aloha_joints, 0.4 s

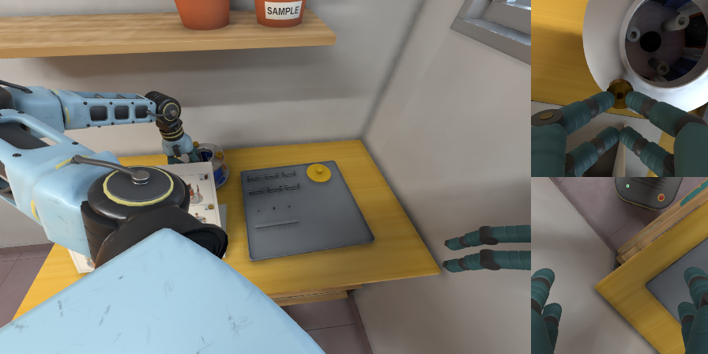R joints -46 147 64 110 -55 80 138, 401 -100 1161, 0 0 -100, -29 96 0, 112, tips 19 -66 131, 19 66 131, -19 66 131, -19 -66 131. L joints 66 123 -93 108 -85 63 -41, 211 588 955, 0 1 -100, 91 -41 0, 9, tips 19 13 130, 19 -12 130, -19 -8 128, -19 7 129. Torso joints 770. Base. Head 49 50. Camera 101 58 1466, 42 49 -76, 76 -65 0
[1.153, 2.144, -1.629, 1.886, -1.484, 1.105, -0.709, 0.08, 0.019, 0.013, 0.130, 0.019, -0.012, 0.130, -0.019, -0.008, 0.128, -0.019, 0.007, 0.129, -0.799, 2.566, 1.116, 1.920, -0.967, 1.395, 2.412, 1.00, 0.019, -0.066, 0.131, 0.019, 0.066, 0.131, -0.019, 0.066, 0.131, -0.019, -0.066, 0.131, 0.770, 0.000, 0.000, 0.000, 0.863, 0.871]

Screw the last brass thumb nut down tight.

[1.207, 2.145, -1.681, 1.813, -1.464, 1.118, -1.988, 0.00, 0.019, 0.011, 0.130, 0.019, -0.009, 0.129, -0.019, -0.008, 0.129, -0.019, 0.007, 0.129, -0.799, 2.571, 1.117, 1.915, -0.965, 1.397, 2.412, 1.00, 0.019, -0.066, 0.131, 0.019, 0.066, 0.131, -0.019, 0.066, 0.131, -0.019, -0.066, 0.131, 0.769, 0.000, 0.000, 0.000, 0.860, 0.870]
